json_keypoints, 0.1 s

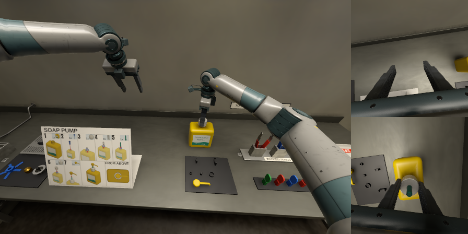R 720 -127 192, 0 0 -100, 96 -28 0, 46. L 733 245 377, 42 0 -91, -1 -100 0, 75. Base. Camera 144 5 682, 78 3 -63, 4 -100 0
{"right": {"points": [720.1, -127.4, 312.1, 688.1, -117.8, 192.2, 751.4, -136.4, 192.0]}, "left": {"points": [682.1, 245.2, 485.7, 732.6, 197.4, 377.0, 733.3, 292.1, 377.0]}, "base": [0.0, 0.0, 0.000]}

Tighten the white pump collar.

{"right": {"points": [719.8, -127.8, 312.1, 691.0, -119.2, 192.2, 747.7, -135.9, 192.0]}, "left": {"points": [682.0, 244.8, 485.8, 732.5, 197.2, 377.1, 733.2, 291.8, 377.2]}}
